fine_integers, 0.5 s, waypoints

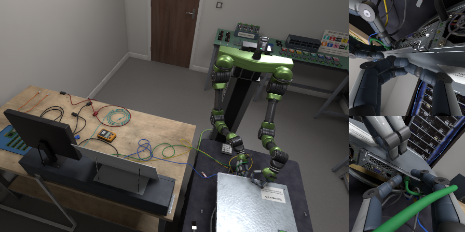R 742 56 932, 100 6 -8, 9 -81 58, 17, tips 0 -19 145, 12 16 146, -12 15 146. L 790 105 946, 32 -72 -62, 72 61 -33, 0, tips 0 4 129, 12 -5 127, -12 -4 131. Base. Camera 1524 -322 2107, -70 -11 -70, -24 97 8
74231,5588,93167,19421,6923,18372,1725,0,-1885,14517,1151,1636,14635,-1151,1464,14596,79003,10495,94649,8337,22337,-8235,0,0,379,12854,1151,-526,12699,-1152,-445,13060,0,0,0

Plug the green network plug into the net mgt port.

73782,5553,93710,19442,6931,18356,1427,0,-1813,14543,1151,1607,14668,-1151,1136,14620,78918,10422,93580,8331,22395,-8304,0,0,402,12840,1151,-446,12991,-1152,-409,12982,6,-3,2
